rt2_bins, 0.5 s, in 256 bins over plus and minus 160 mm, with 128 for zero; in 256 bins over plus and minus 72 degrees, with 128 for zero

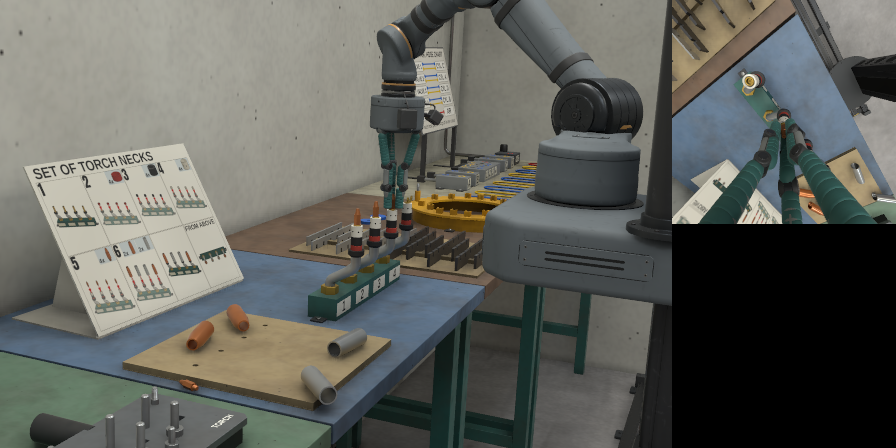R 462 -327 172, 1 0 -100, -99 -14 -1, 10. Base. Camera -125 1228 475, 40 -89 -21, -91 -42 3

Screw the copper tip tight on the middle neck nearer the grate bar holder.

0 128 128 128 128 128 108 255 128 128 128
